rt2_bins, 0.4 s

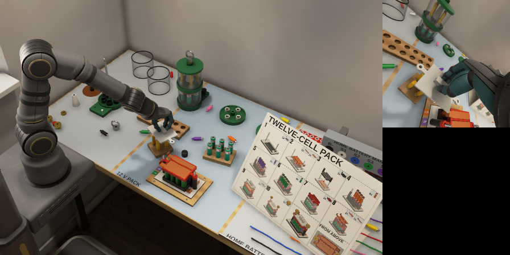R 410 -201 951, 0 0 -100, 93 -37 -1, 9, tips 13 27 104, 18 49 105, 3 49 105. Base. Camera -459 -913 2029, 60 40 -69, 56 -83 0

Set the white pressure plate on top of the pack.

0 93 68 128 129 127 178 255 128 128 128 128 128 128 128 128 128 128 128 128
